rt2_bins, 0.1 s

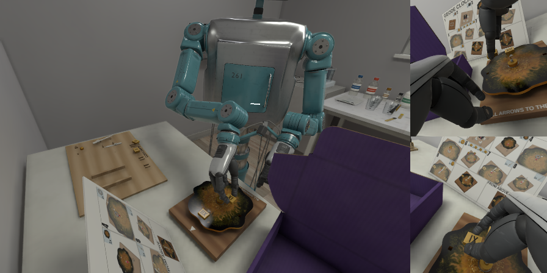R 575 12 898, 22 38 -90, 86 -52 0, 6, tips 15 33 125, 16 65 125, 6 43 67. L 473 95 877, 21 -30 -93, -96 12 -25, 5, tips 15 -32 124, 16 -61 125, 6 -44 75. Base. Camera 953 16 1288, -85 -18 -50, -24 97 5

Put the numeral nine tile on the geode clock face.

0 130 134 122 128 128 129 255 128 129 128 128 128 128 128 129 127 128 128 128 128 128 128 240 128 128 128 128 128 128 128 128 128 128 128 128
